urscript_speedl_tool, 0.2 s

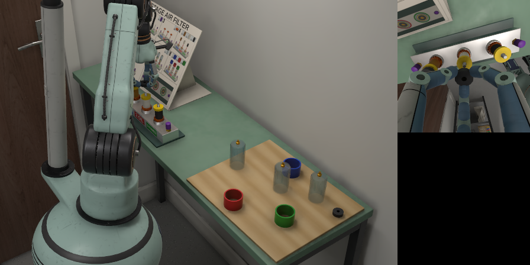R -186 986 1635, 0 100 -1, -17 -1 -99, 23, tips 0 -19 146, 17 9 147, -17 11 146. Base. Camera 1991, -1 59 81, 100 1 0

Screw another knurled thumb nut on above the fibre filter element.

speedl(in_tool([0.005, -0.001, 0.049, 0.00, 0.00, 0.00]), a=5)
rq_move(240)
set_thumb([0.000, 0.000, 0.000])
set_index([0.000, 0.000, 0.000])
set_middle([0.000, 0.000, 0.000])
set_base([0.000, 0.000, 0.00])
